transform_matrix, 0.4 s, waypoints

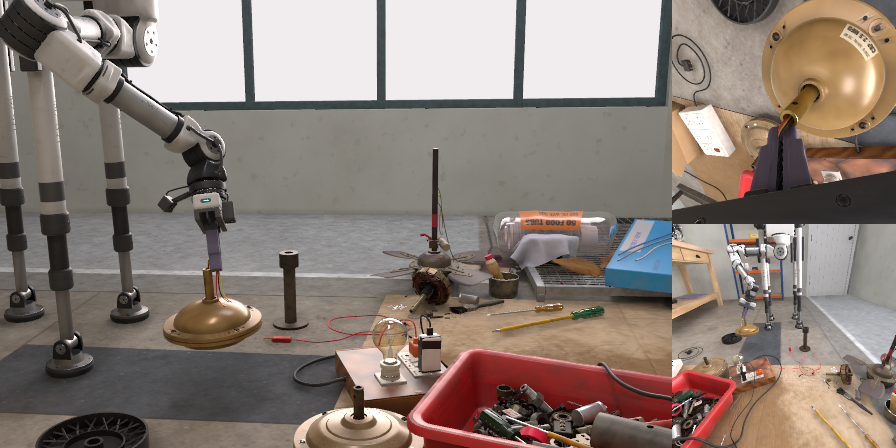R 497 -301 276, 17 -42 -89, -14 89 -44, 2. Camera 869 -1581 627, -11 97 -21, 99 11 -2
matrix: -0.975 -0.138 0.175 0.497 -0.200 0.887 -0.415 -0.301 -0.098 -0.440 -0.893 0.276; gripper: 0.002

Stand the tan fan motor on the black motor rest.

matrix: -0.995 0.093 0.044 0.424 0.063 0.889 -0.454 -0.377 -0.081 -0.449 -0.890 0.271; gripper: 0.000
